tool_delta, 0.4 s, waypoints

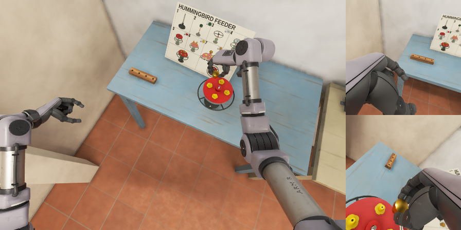R 196 641 452, -1 100 0, -83 -1 56, 25, tips 15 26 124, 22 66 125, 5 66 125, -12 43 56, -28 40 51. L -380 628 252, 62 78 0, 15 -11 -98, 31, tips 15 -15 125, 23 -79 126, 5 -43 74, -11 -40 66, -27 -38 59. Base. Camera 855, 0 93 36, 100 0 0

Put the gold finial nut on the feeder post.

R506486498499501466486t502516496i499491498m500494497r500500500l500500500 L500500500500500500501t500500500i500501500m500500500r500500500l500500500 B500500500
